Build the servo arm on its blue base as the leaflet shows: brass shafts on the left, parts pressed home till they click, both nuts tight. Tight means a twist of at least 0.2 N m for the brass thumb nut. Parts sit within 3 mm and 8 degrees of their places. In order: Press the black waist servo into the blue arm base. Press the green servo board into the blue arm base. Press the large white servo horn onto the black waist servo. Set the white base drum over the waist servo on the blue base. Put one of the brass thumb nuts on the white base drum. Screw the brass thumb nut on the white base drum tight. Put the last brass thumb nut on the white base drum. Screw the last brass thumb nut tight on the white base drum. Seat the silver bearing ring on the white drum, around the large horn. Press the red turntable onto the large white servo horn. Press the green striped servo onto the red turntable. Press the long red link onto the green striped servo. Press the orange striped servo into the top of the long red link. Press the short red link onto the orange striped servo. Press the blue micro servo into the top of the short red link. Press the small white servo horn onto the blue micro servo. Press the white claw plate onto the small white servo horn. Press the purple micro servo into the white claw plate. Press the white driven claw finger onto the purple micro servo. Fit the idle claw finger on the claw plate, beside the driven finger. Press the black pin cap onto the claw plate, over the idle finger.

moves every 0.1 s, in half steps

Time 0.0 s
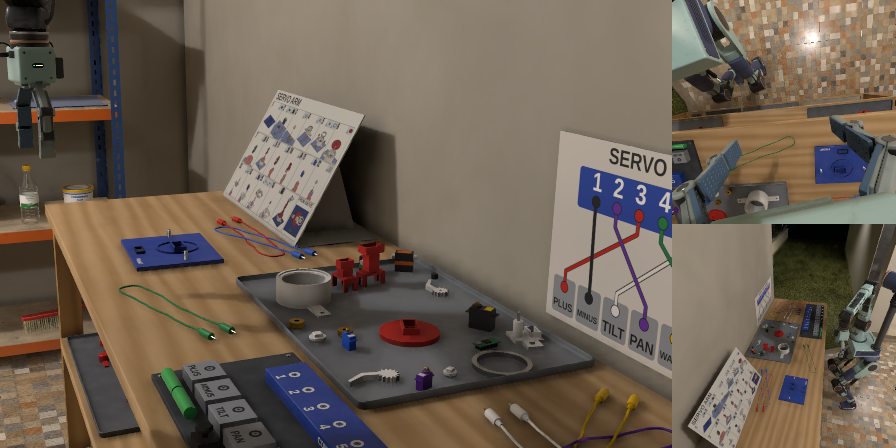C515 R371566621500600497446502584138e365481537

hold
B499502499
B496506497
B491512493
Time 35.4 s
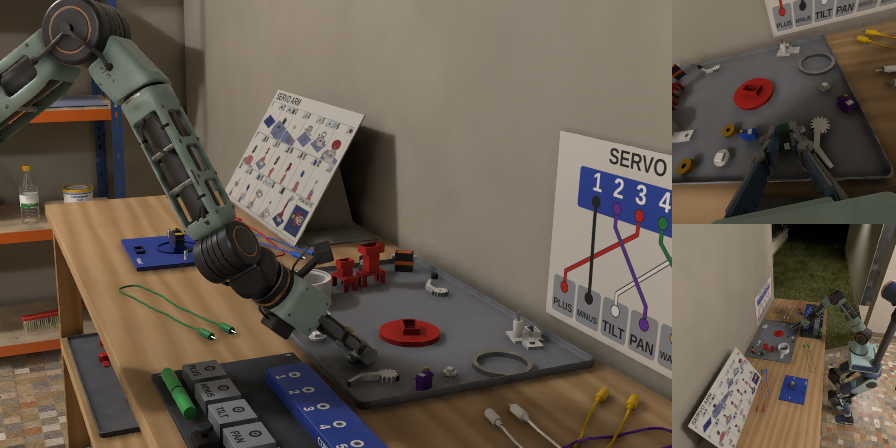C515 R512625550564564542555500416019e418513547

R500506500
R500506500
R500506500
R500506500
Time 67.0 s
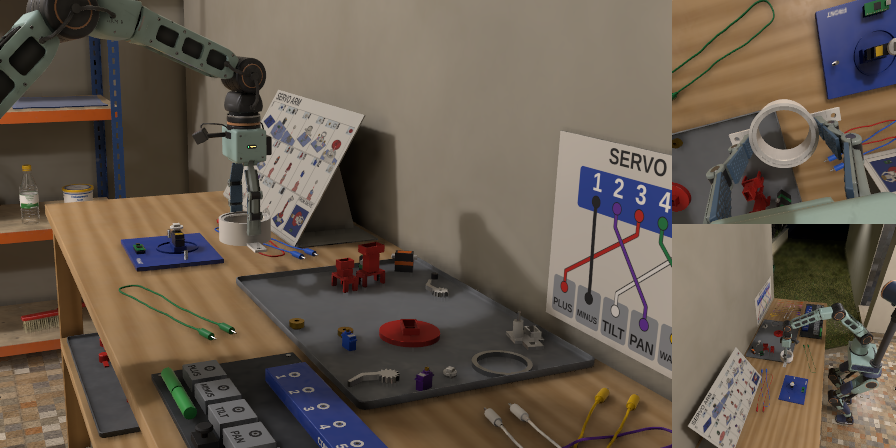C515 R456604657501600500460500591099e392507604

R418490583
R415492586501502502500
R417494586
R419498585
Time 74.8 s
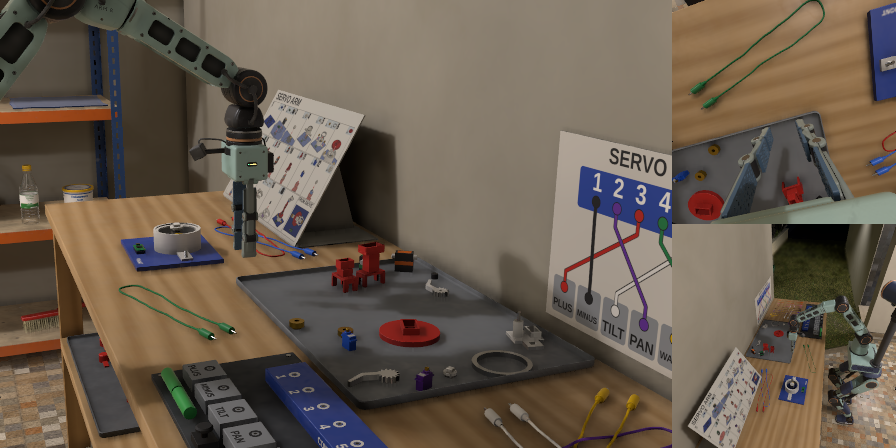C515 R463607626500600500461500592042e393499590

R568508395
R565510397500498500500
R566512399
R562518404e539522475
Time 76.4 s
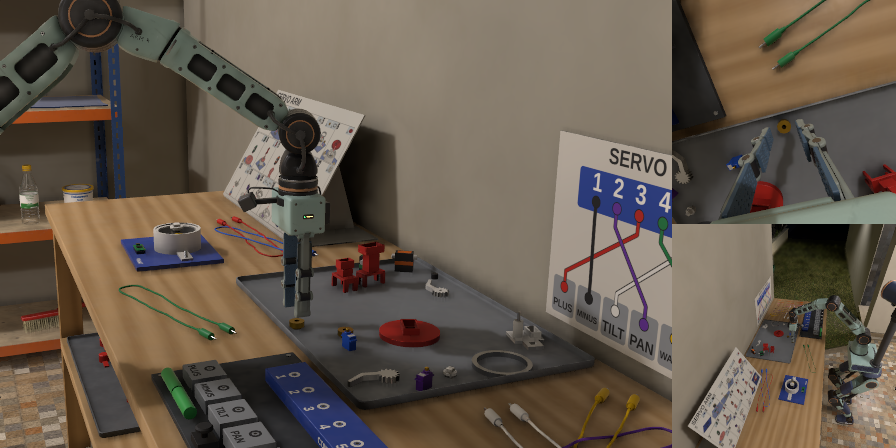C515 R487621589500600500460500592042e411509579

R500532500
R500526500
R500516500
R500506500
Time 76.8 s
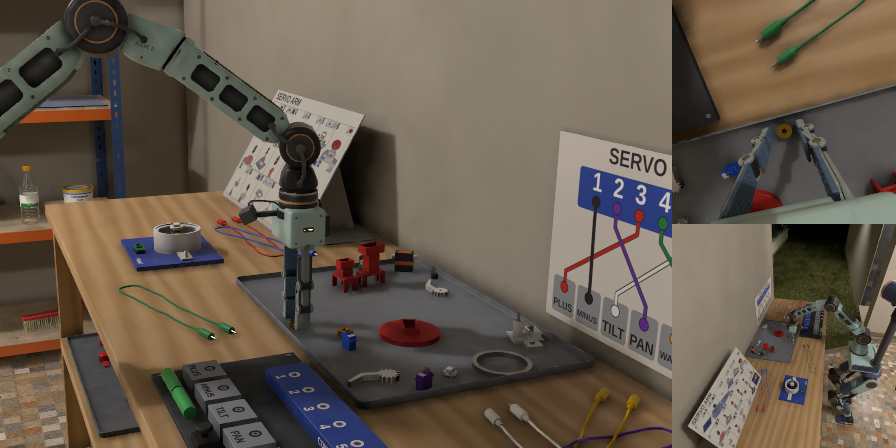C515 R487625588500600500460500592042e413511579

R500502500
R500500500500500500460
R500500500500500500460
R500500500500500500460
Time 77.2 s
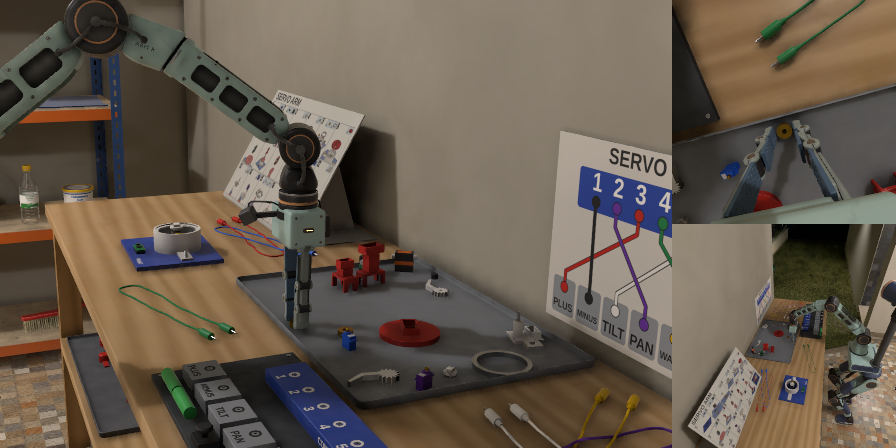C515 R487626588500600500460500592026e413511579

hold
hold
hold
hold
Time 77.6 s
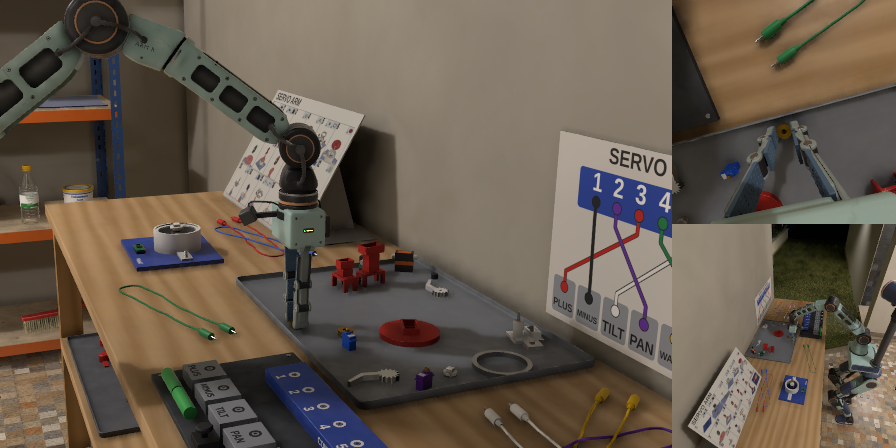C515 R487626588500600500460500592024e413511579

hold
R498478504
R495456510
R482446531500492500500
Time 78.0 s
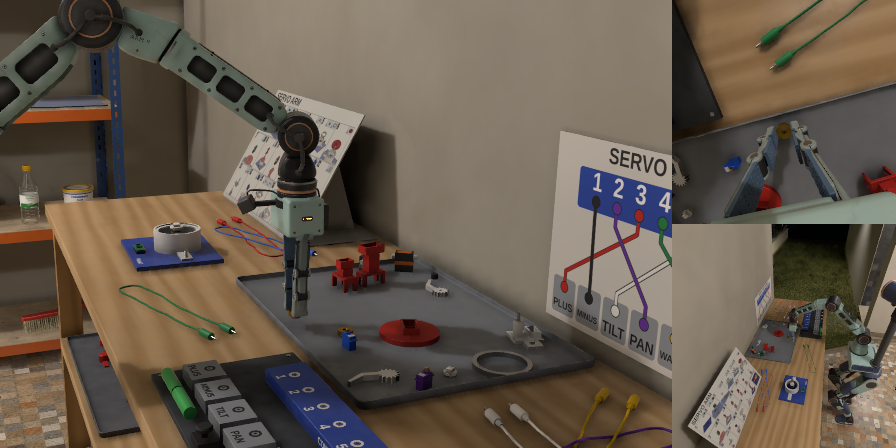C515 R486619590500600500460500592024e411509579

R468448554500484500500
R452452578500472500500
R443456593500462500500
R439466598498454501500
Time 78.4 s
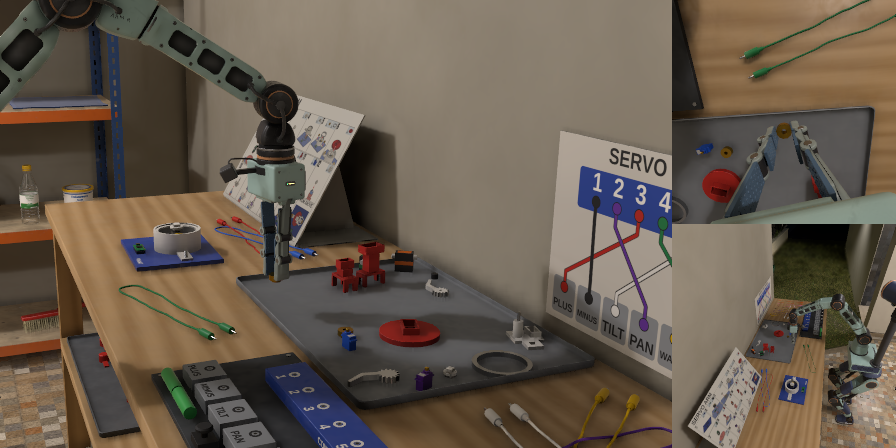C515 R476609608501600500440500580024e402502582

R438472604499448503500
R438476604501444502500
R439478601501442502500
R437480602500440500500
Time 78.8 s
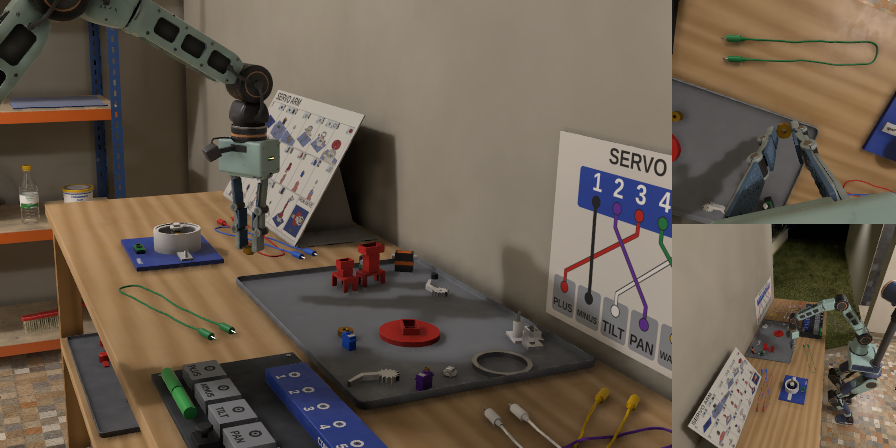C515 R462604630500600500412500547024e395499587

R438484606500438500500
R438488606501436502500
R438490604501434502500
R436492605501432502500
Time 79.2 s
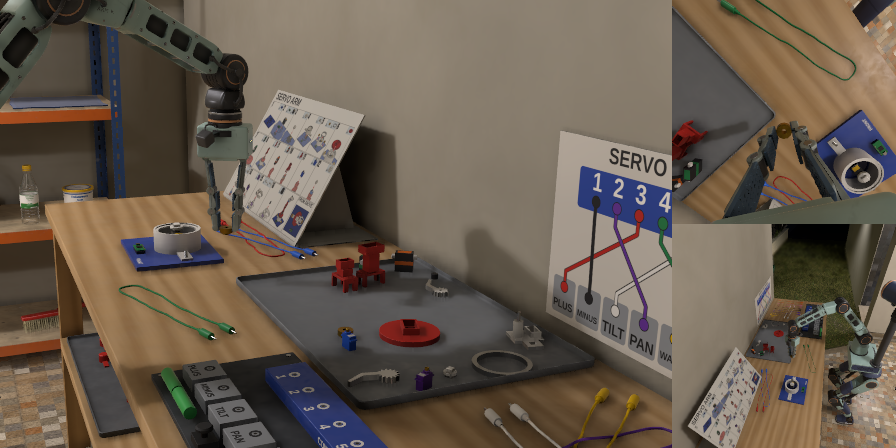C515 R448602653500600499400500500024e392500593

R436492605501434502500
R438496606503436501500
R436498605503436501500
R435502606500436500500
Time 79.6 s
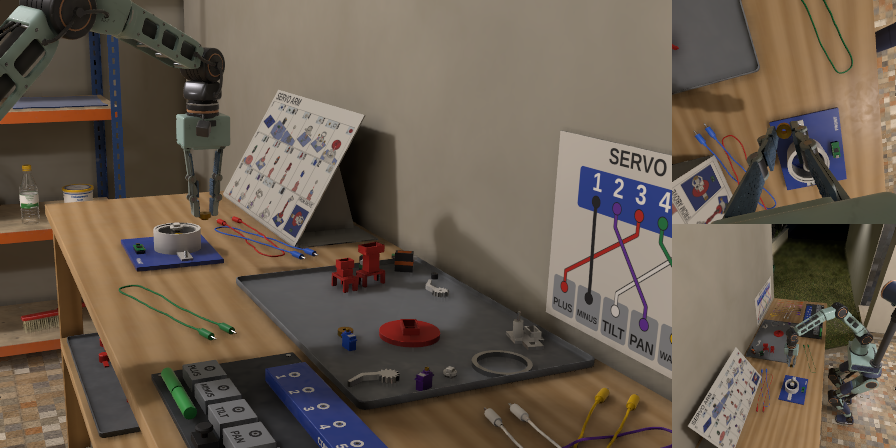C515 R434601675500600500412500453024e391505602

R438506606500440500500
R438510604503444501500
R438512604503446501500
R438518604502450499500
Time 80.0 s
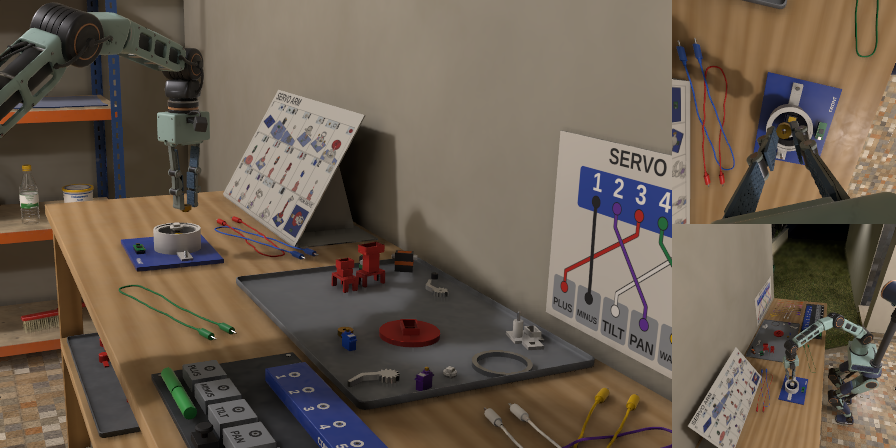C515 R420603698500600499439499421024e389516616

R437526602502454499500
R446534589503464501500
R456540573503474501500
R472542549502486499500
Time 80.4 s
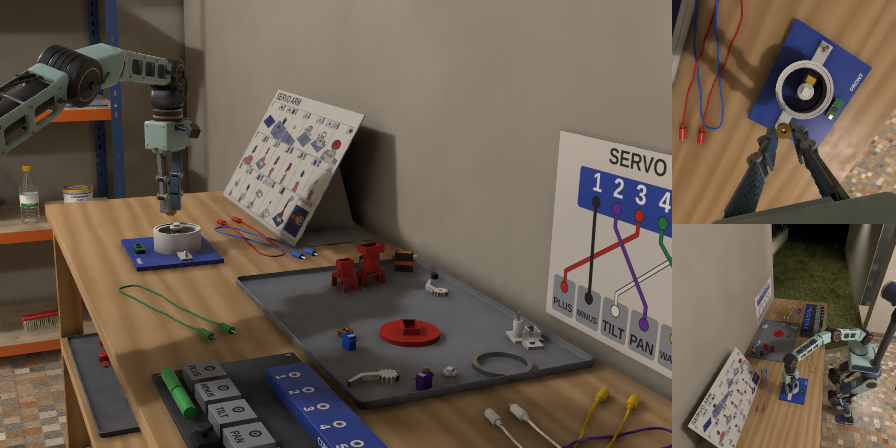C515 R409610716500600500461500408024e384535631

R484540527
R496528509
R499518503501500502500
R500508500
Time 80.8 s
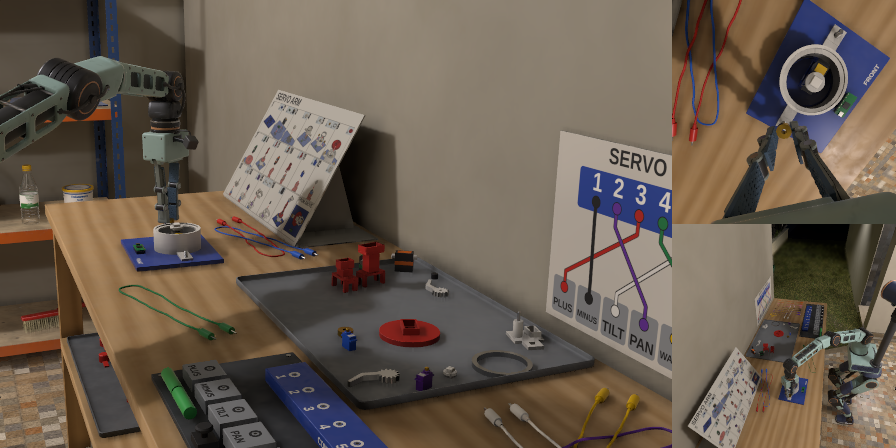C515 R408616718500600500461500408024e383541634

R500502500
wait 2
R500500500
R502504499
R501510497
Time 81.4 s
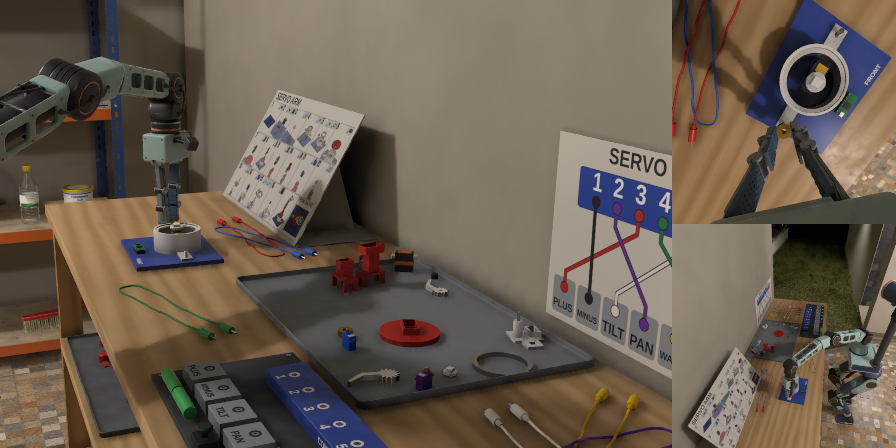C515 R408617718500600500461500408024e383541634

R501512497
R500510500
R500510500
R500512500
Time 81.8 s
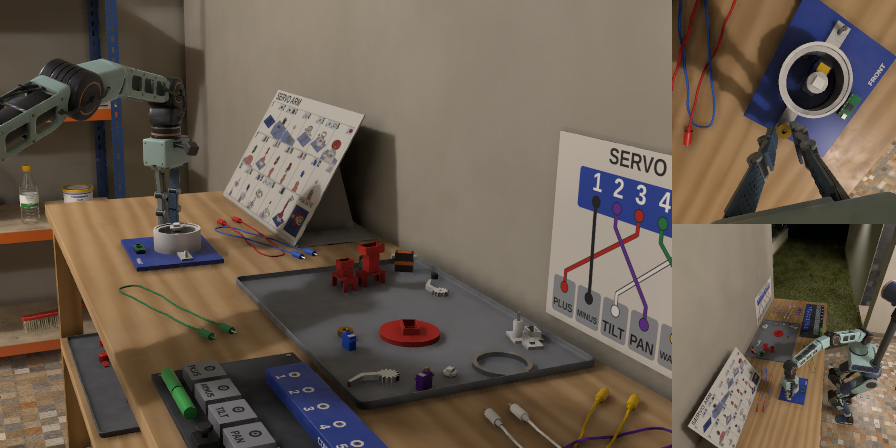C515 R408619718500600500461500408024e383541634

R500512500
R500510500
R500506500
R500502500
hold
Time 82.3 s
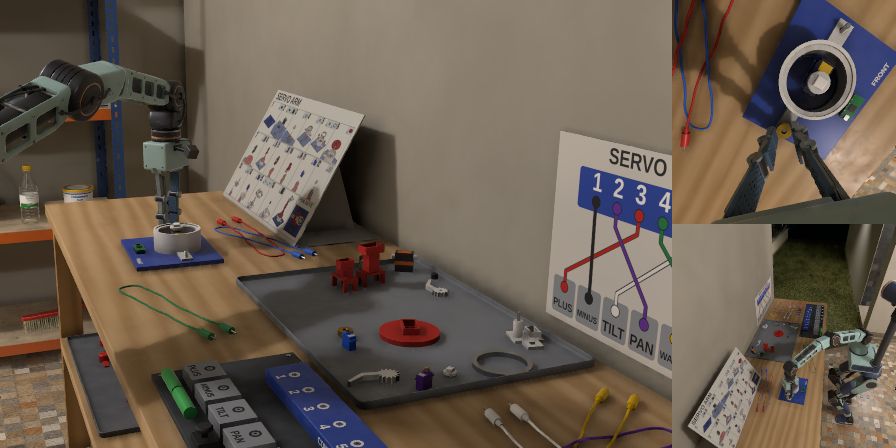C515 R408621718500600500461500408024e384541634

hold
R500502500500548500500
R500502500499594498500
R500500500499612498500
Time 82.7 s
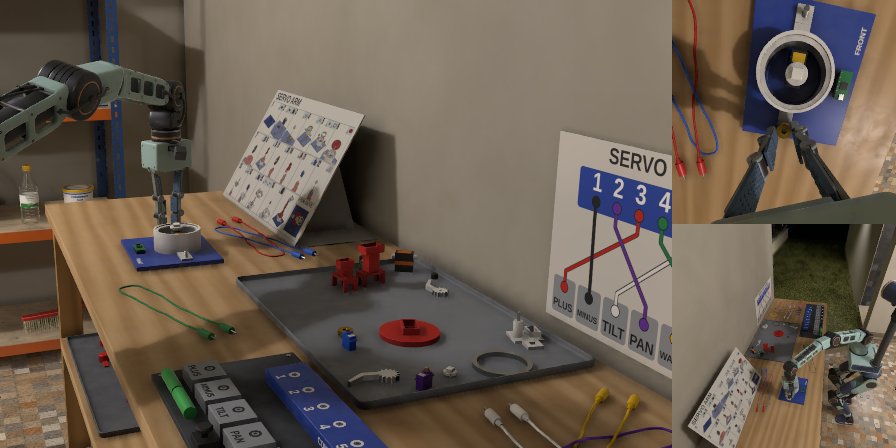C515 R408621718500600500425500434024e383541634

R500500500499614498500
R500500500500614500500
R500500500501614497500
R500500500501616497500
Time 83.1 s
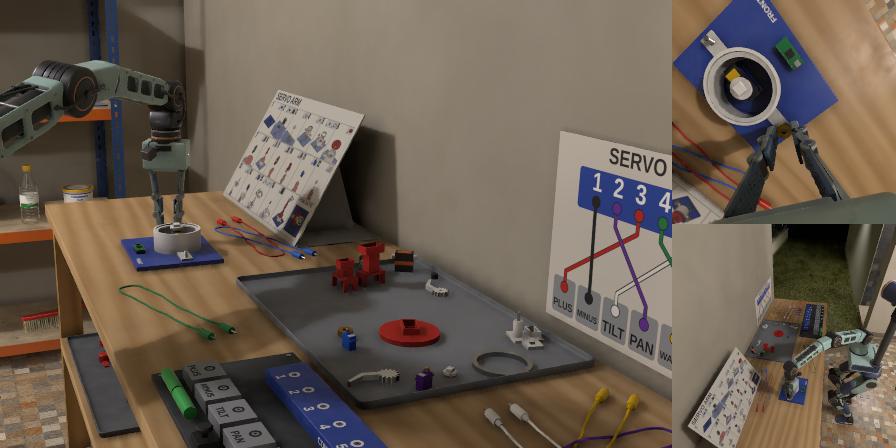C515 R408621718500600500401500513024e381541635

R501500502499616498500
R503500501499614498500
R503500501501616497500
R503500501501614497500
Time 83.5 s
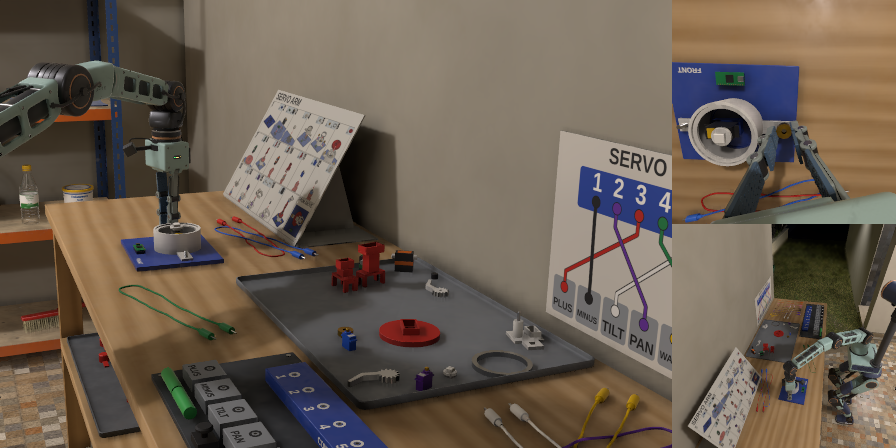C515 R408621718499600500445500584024e379541636

R503500501501612497500
R503500501500614496500
R503500501500616496500
R503500501499616498500
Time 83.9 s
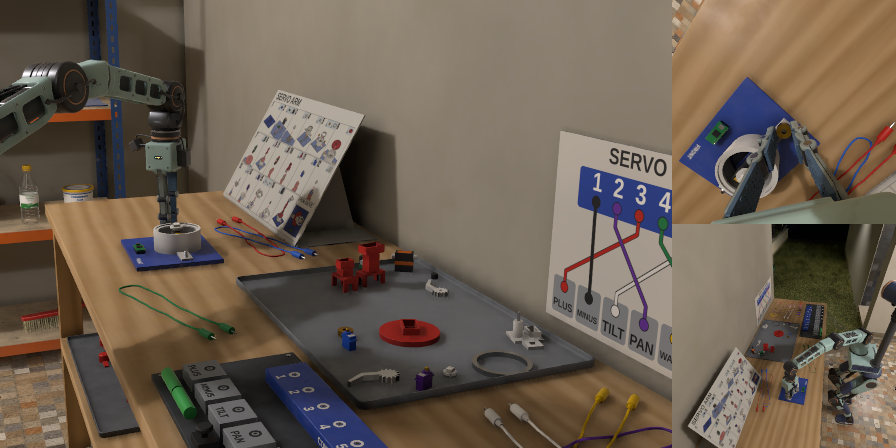C515 R408621718500600500527500596024e376540637

R503500501499614498500
R503500501501614497500
R504500500501614497500
R504500500501614497500
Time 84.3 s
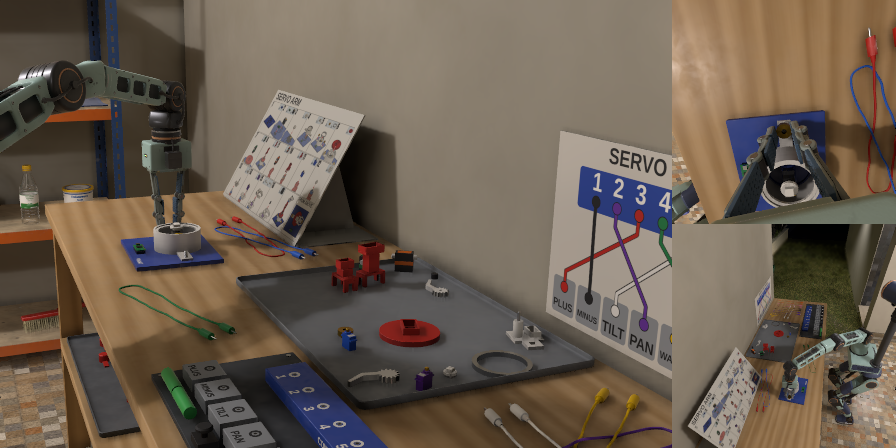C515 R408621718499600500591500542024e374541637

R504500500501608497500
R504500500499566498500
R503500501499524498500
hold
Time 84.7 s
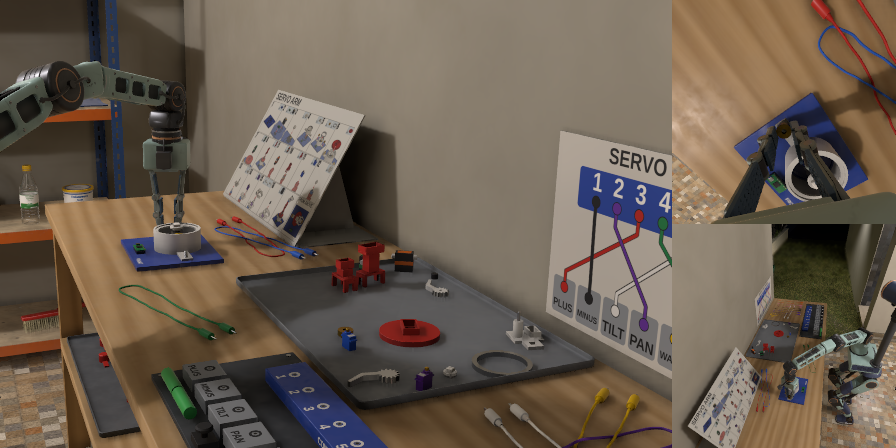C515 R408621718499600500600501503024e373542638

hold
R504500500501500497510
R504500500501500497509
hold
hold
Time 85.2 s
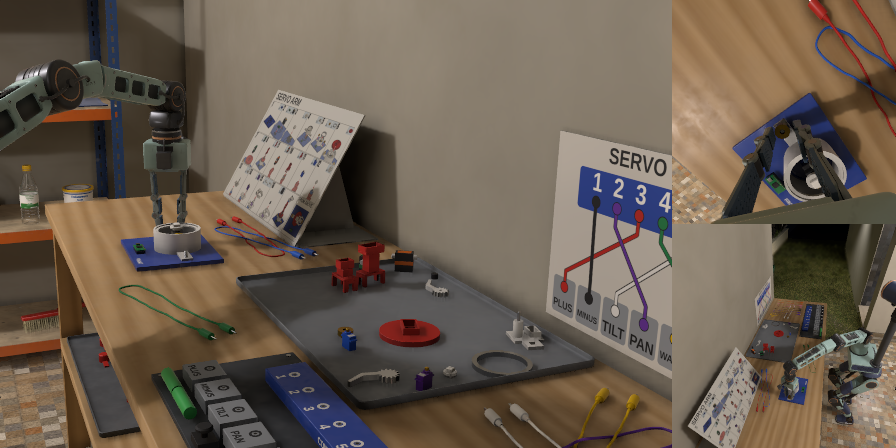C515 R409621718500600500600500502033e373541638

R497500499500492500500
R497500499498452501500
R500500500498410501500
R500502500501392502500
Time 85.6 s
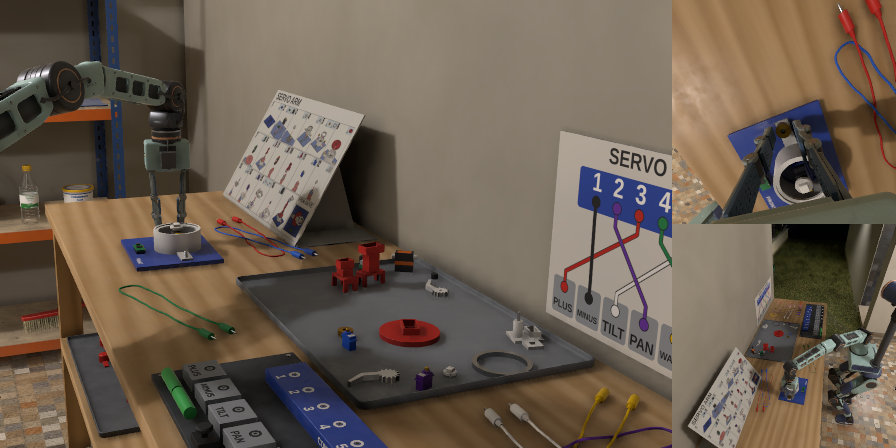C515 R409621718500600500593500536033e374542638

R500500500501388502500
R500498500498388501500
R498500501498386501500
R500502500501386502500
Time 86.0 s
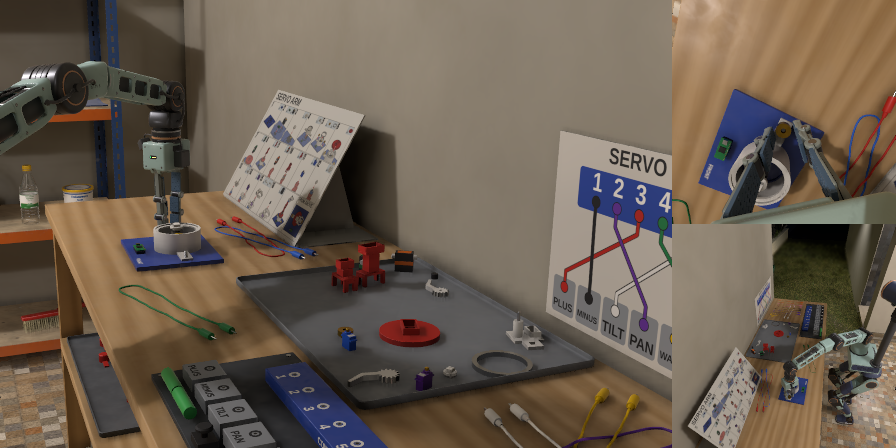C515 R408621718500600500534500594033e376541637

R500500500501388502500
R500500500498386501500
R500502500498388501500
R500500500499388503500
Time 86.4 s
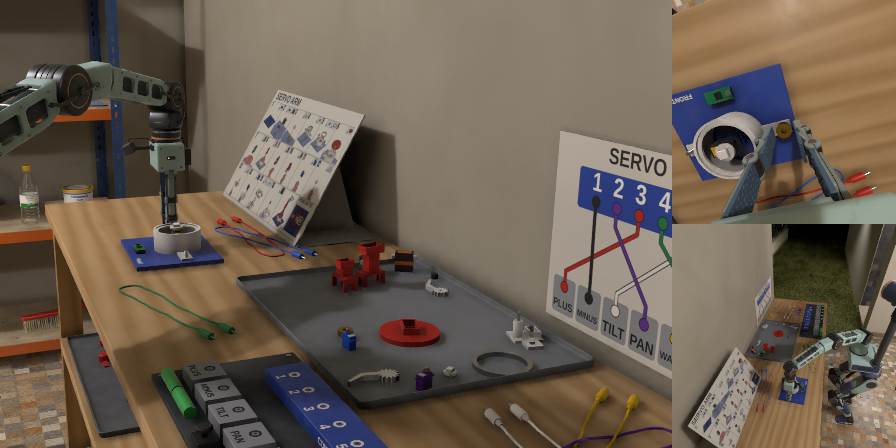C515 R409621718500600500453500588033e378541636

R499498498501386502500
R500500500500388500500
R500500500500388500500
R500502500498386501500
